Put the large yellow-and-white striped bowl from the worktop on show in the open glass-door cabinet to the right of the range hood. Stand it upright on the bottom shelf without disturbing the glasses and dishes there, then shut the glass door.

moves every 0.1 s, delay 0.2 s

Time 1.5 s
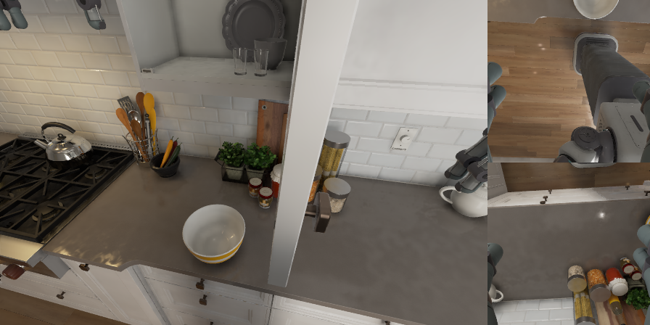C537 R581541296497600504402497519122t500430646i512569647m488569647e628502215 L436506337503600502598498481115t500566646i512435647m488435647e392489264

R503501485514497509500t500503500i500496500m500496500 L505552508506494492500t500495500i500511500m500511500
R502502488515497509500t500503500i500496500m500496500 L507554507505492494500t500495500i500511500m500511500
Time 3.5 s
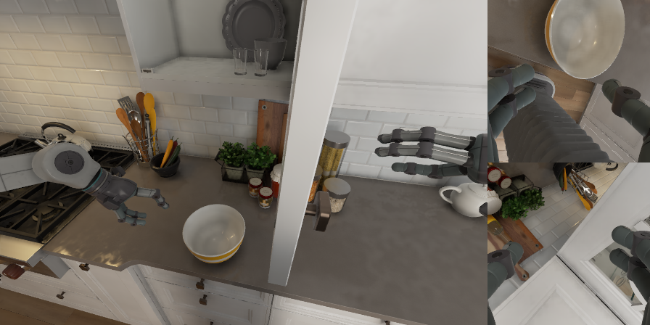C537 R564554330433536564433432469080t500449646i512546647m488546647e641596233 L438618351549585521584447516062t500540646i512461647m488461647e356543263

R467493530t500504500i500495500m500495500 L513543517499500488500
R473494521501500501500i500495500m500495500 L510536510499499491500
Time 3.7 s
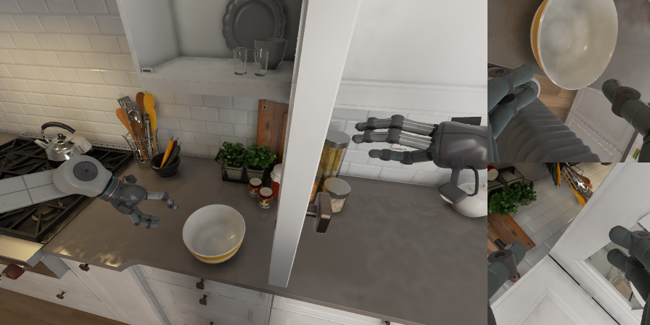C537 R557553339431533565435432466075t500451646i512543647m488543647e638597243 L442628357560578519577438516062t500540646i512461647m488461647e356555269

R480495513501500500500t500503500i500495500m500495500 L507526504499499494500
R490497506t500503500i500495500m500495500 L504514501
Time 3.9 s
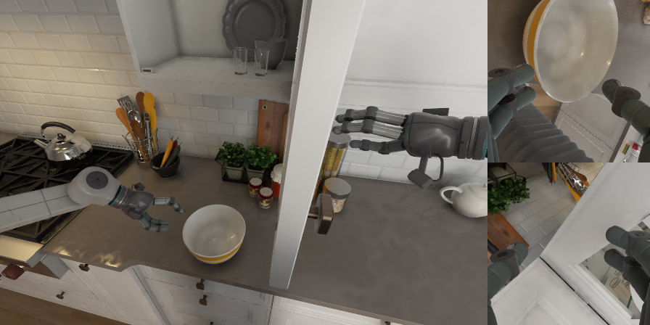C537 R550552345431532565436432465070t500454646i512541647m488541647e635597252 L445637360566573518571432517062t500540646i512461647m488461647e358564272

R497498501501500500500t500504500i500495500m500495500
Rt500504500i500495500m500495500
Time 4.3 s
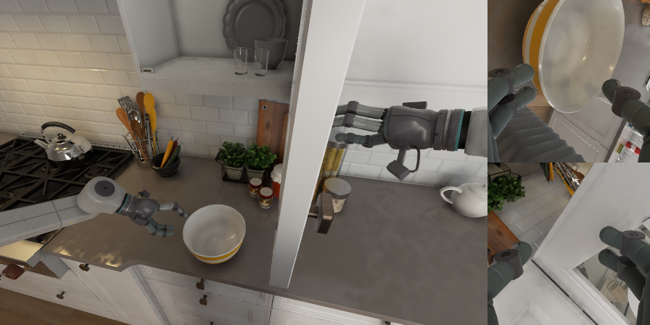C537 R546551348431531565436432464061t500457646i512535647m488535647e632596259 L446643361569571518568429518062t500540646i512461647m488461647e359571275

Rt500505500i500494500m500494500
Rt500505500i500494500m500494500
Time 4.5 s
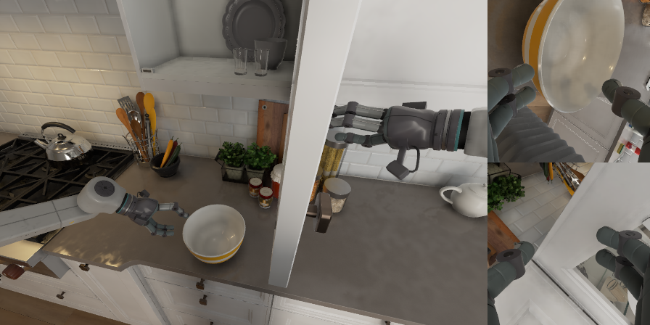C537 R546551348431531565436432464056t500460646i512532647m488532647e632597259 L446643361568571518568429518062t500540646i512461647m488461647e359571275

R501498497t500505500i500494500m500494500 L500497498
Rt500506500i500494500m500494500
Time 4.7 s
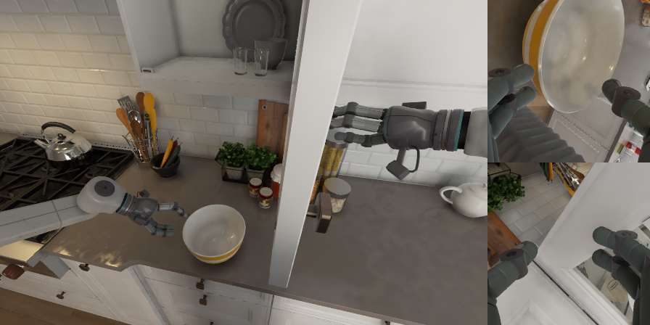C537 R546551348431531565436432464051t500462646i512530647m488530647e632597259 L446643361568571518569429518062t500540646i512461647m488461647e359571275

R502498497t500506500i500494500m500494500
Rt500506500i500494500m500494500
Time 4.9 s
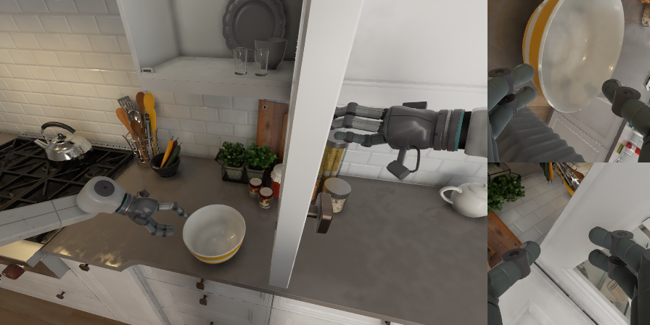C537 R546551348431531565436432464043t500466646i512525647m488525647e632596259 L446642361568571518569429518062t500540646i512461647m488461647e359571275

Rt500506500i500494500m500494500
Rt500506500i500494500m500494500
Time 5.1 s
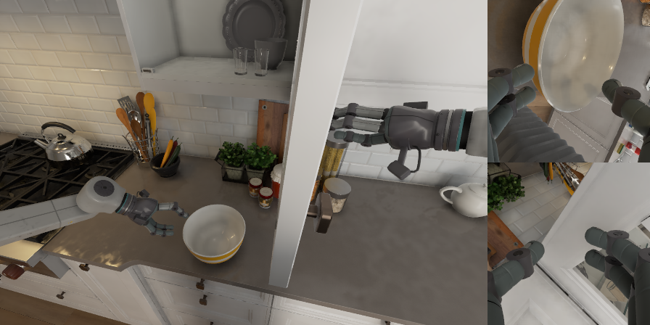C537 R546551348431531565436432464036t500469646i512522647m488522647e632596259 L446642361568571518569429518062t500540646i512461647m488461647e359570275

Rt500506500i500494500m500494500
Rt500506500i500494500m500494500
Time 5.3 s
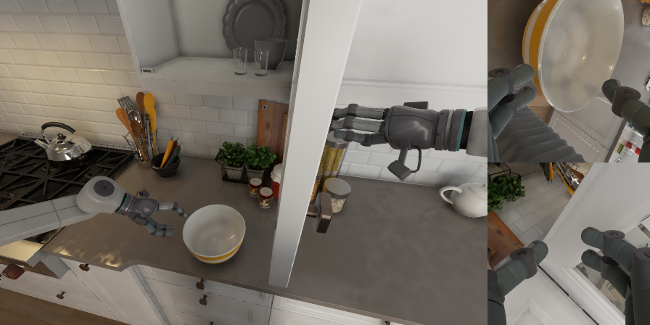C537 R546551348431531565436432464029t500473646i512518647m488518647e632596258 L446642361568571518569429518062t500540646i512461647m488461647e359571275

Rt500507500i500494500m500494500
Rt500506499i500494499m500494499
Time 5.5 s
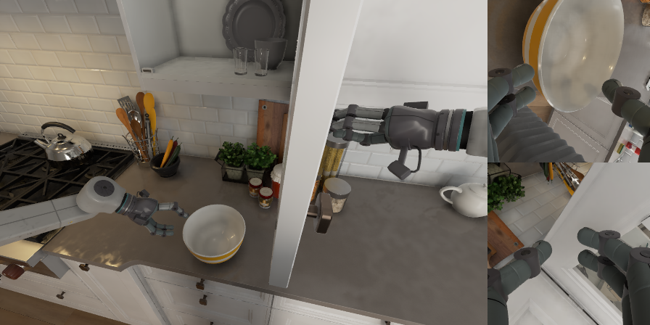C537 R546551348431531565436432464022t500476646i512515647m488515647e632596258 L446642361568571518569429518062t500540646i512461647m488461647e359571275

Rt500506499i500494499m500494499
Rt500506500i500494500m500494500
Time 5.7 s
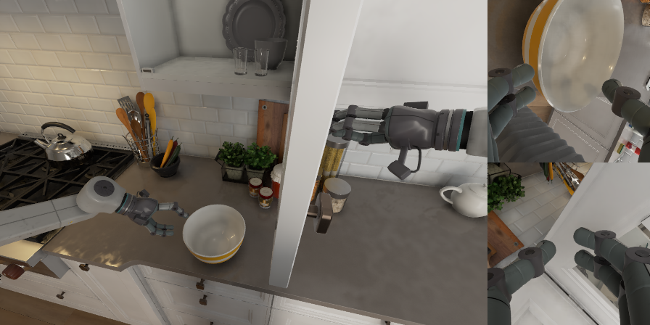C537 R546551348431531565436432464014t500480646i512512647m488512647e632596258 L446642361568571518569429518062t500540646i512461647m488461647e359571275

Rt500505500i500495500m500495500
Rt500505500
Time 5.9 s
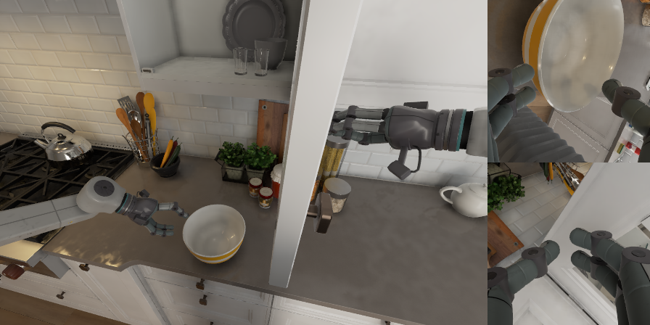C537 R546551348431531565436432464008t500484645i512508646m488508646e632596258 L446642361568571518569429518062t500540646i512461647m488461647e359571275

Rt500505500 L501499498t500497500i500503500m500503500
Rt500505500 L502506498t500495500i500505500m500505500
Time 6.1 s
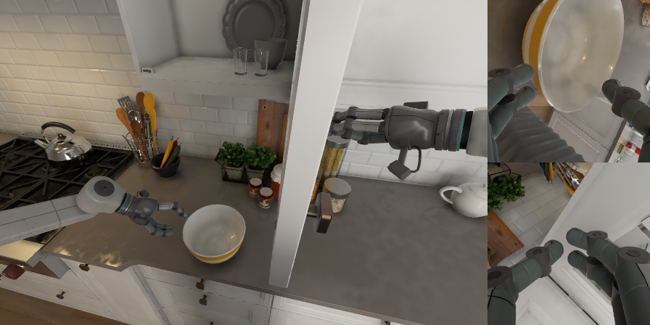C537 R546551348431531565436432464002t500487646i512505647m488505647e632596258 L446642361568571518569429518062t500540646i512461647m488461647e359571275

Rt500505500 L503514498t500495500i500505500m500505500
Rt500503499i500497499m500497499 L504523498t500495500i500505500m500505500
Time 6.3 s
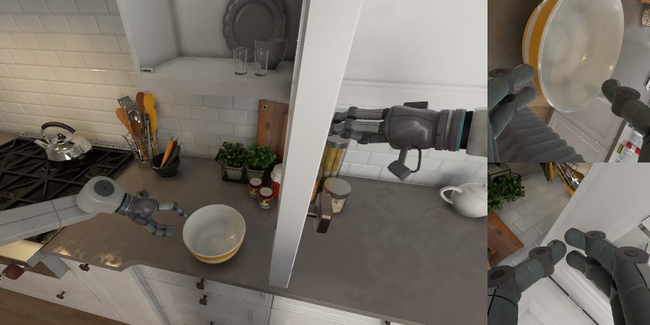C537 R546551348431531565436432464000t500490646i512504647m488504647e632596258 L446642361568571518569429518060t500539646i512462647m488462647e359571275

Rt500510495i500491496m500491496 L505528498t500495500i500505500m500505500
Rt500519489i500484492m500484492 L507531498t500495500i500505500m500505500
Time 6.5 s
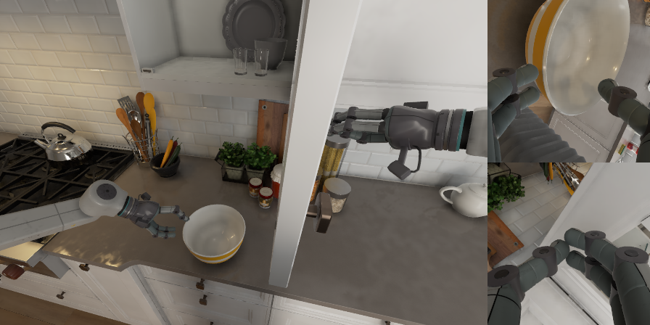C537 R546551348431531565436432464000t500493646i512504647m488504647e632596259 L447646361568571518569429518053t500535646i512465647m488465647e359572275

Rt500521487i500484491m500484491 L508530499t500495500i500505500m500505500
Rt500513493i500490495m500490495 L509528500t500495500i500505500m500505500
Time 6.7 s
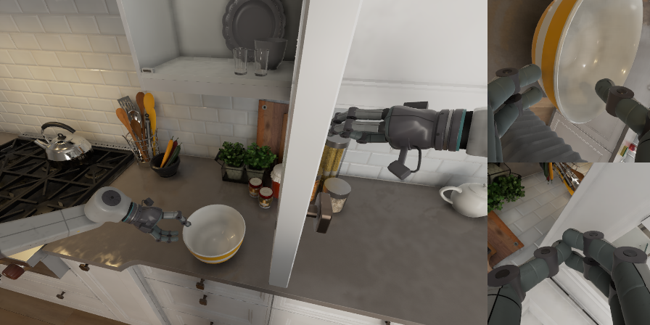C537 R546551348431531565436432464000t500494644i512502646m488502646e632596258 L448653361568571517569429518048t500533646i512468647m488468647e360576276

Rt500506497i500495498m500495498 L508524501t500495500i500505500m500505500
Rt500499500i500501500m500501500 L507519500t500495500i500505500m500505500
